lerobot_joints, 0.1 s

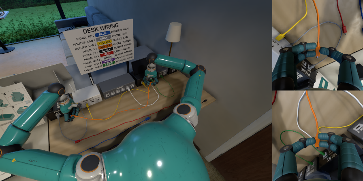R joints 103 87 -54 110 101 -101 11, 481 -298 99, -1 -1 -100, 78 63 -1, 5, tips 0 -13 129, 12 9 130, -12 10 131. L joints 104 82 -54 110 101 -102 18, 480 272 101, -2 1 -100, -80 61 3, 6, tips 0 13 129, 12 -11 130, -12 -11 130. Torso joints 335. Base. Camera -67 132 754, 61 -34 -72, -50 -87 -1
{"right_j1.pos": 102.6, "right_j2.pos": 86.6, "right_j3.pos": -53.8, "right_j4.pos": 110.2, "right_j5.pos": 101.3, "right_j6.pos": -100.6, "right_j7.pos": 11.4, "right_grip.pos": 4, "right_thumb_x.pos": 0.0, "right_thumb_y.pos": -13.1, "right_thumb_z.pos": 129.5, "right_index_x.pos": 11.5, "right_index_y.pos": 8.6, "right_index_z.pos": 130.4, "right_middle_x.pos": -11.5, "right_middle_y.pos": 9.8, "right_middle_z.pos": 130.9, "left_j1.pos": 104.1, "left_j2.pos": 82.4, "left_j3.pos": -53.7, "left_j4.pos": 110.3, "left_j5.pos": 101.5, "left_j6.pos": -102.5, "left_j7.pos": 17.6, "left_grip.pos": 5, "left_thumb_x.pos": 0.0, "left_thumb_y.pos": 12.6, "left_thumb_z.pos": 129.0, "left_index_x.pos": 11.5, "left_index_y.pos": -10.8, "left_index_z.pos": 130.3, "left_middle_x.pos": -11.5, "left_middle_y.pos": -10.8, "left_middle_z.pos": 130.4, "t1.pos": 334.7, "forward.pos": 0.0, "left.pos": 0.0, "turn_left.pos": 0.0}

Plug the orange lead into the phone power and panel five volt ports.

{"right_j1.pos": 104.7, "right_j2.pos": 79.0, "right_j3.pos": -53.7, "right_j4.pos": 110.5, "right_j5.pos": 99.6, "right_j6.pos": -102.0, "right_j7.pos": 9.9, "right_grip.pos": 0, "right_thumb_x.pos": 0.0, "right_thumb_y.pos": 1.8, "right_thumb_z.pos": 119.5, "right_index_x.pos": 11.5, "right_index_y.pos": -3.2, "right_index_z.pos": 123.3, "right_middle_x.pos": -11.5, "right_middle_y.pos": -4.2, "right_middle_z.pos": 122.8, "left_j1.pos": 103.2, "left_j2.pos": 82.6, "left_j3.pos": -53.4, "left_j4.pos": 107.5, "left_j5.pos": 100.0, "left_j6.pos": -103.2, "left_j7.pos": 5.3, "left_grip.pos": 0, "left_thumb_x.pos": 0.0, "left_thumb_y.pos": -1.1, "left_thumb_z.pos": 120.5, "left_index_x.pos": 11.5, "left_index_y.pos": 1.3, "left_index_z.pos": 123.7, "left_middle_x.pos": -11.5, "left_middle_y.pos": 0.6, "left_middle_z.pos": 123.4, "t1.pos": 334.7, "forward.pos": 0.0, "left.pos": 0.0, "turn_left.pos": 0.0}
